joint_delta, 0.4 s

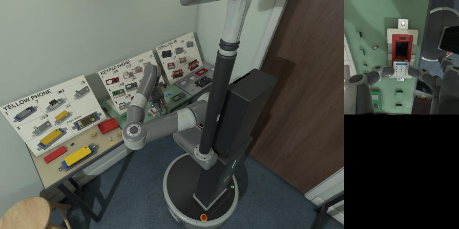R joints -81 93 -102 135 -53 -125 -12, 417 86 30, -1 0 -100, -100 -3 1, 31, tips 0 -29 158, 30 100 174, 0 25 160, -30 100 174. Torso joints 661. Base. Camera -309 568 859, 53 -46 -72, -65 -76 0

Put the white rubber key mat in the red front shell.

R498502502502502503499485t500503499i500500500m500495498r500500500 B500500500
